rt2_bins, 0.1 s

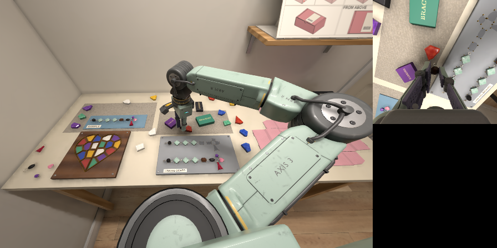R 616 -73 841, 1 0 -100, -97 -25 -1, 18. Base. Head -11 49. Camera 233 -15 1289, 65 -13 -75, -20 -98 0

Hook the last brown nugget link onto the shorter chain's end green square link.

0 114 115 127 127 128 109 224 128 128 128 128 128
